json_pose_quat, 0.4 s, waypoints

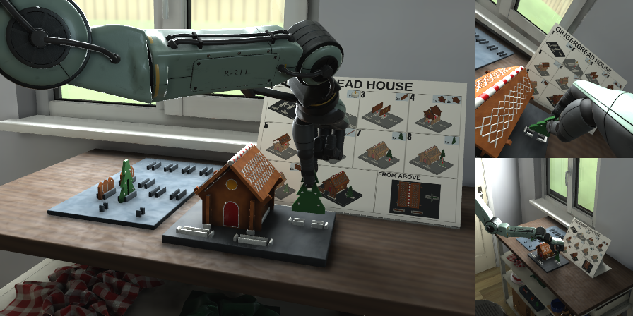R 589 -411 110, 8 0 -100, 99 -11 8, 0, tips 20 47 148, 22 65 150, 8 54 75, -14 51 68. Base. Camera -195 -501 351, 93 27 -26, 28 -96 2
{"arm": {"position": [0.589, -0.411, 0.110], "rotation": [0.029, 0.746, 0.665, 0.031], "gripper": 0.000, "thumb": [0.020, 0.047, 0.148], "index": [0.022, 0.065, 0.150], "middle": [0.008, 0.054, 0.075], "ring": [-0.014, 0.051, 0.068]}, "base": [0.000, 0.000, 0.000]}

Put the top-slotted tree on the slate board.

{"arm": {"position": [0.590, -0.415, 0.106], "rotation": [0.014, 0.746, 0.664, 0.044], "thumb": [0.021, 0.059, 0.144], "index": [0.024, 0.053, 0.145], "middle": [0.008, 0.053, 0.077], "ring": [-0.013, 0.050, 0.068]}, "base": [0.001, 0.000, 0.001]}
